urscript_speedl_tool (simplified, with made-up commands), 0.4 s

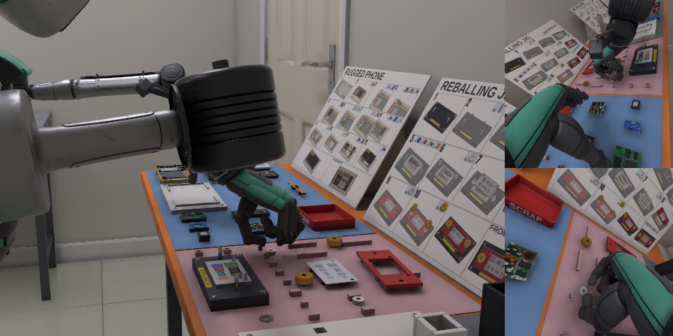R 30 324 894, 3 100 -1, 100 -3 -2, 5, tips 17 32 106, 18 62 108, 6 43 74, -10 40 66, -21 39 60. L -66 245 1072, 7 96 -29, -79 23 57, 96, tips 15 12 123, 21 -106 124, 4 -106 125, -13 -107 122, -28 -104 102. Base. Camera 335, 0 21 98, 100 0 0

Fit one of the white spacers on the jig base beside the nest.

right: speedl(in_tool([0.001, -0.001, 0.005, 0.00, 0.01, -0.01]), a=5)
right: rq_move(241)
right: set_thumb([0.000, -0.004, 0.000])
right: set_index([-0.001, 0.004, 0.000])
right: set_middle([0.000, 0.000, 0.000])
right: set_ring([0.000, 0.000, 0.000])
right: set_little([0.000, 0.000, 0.000])
left: speedl(in_tool([0.000, 0.000, 0.000, 0.00, 0.00, 0.00]), a=5)
left: rq_move(0)
left: set_thumb([0.000, 0.000, 0.000])
left: set_index([0.000, 0.000, 0.000])
left: set_middle([0.000, 0.000, 0.000])
left: set_ring([0.000, 0.000, 0.000])
left: set_little([0.000, 0.000, 0.000])
set_base([0.000, 0.000, 0.000])
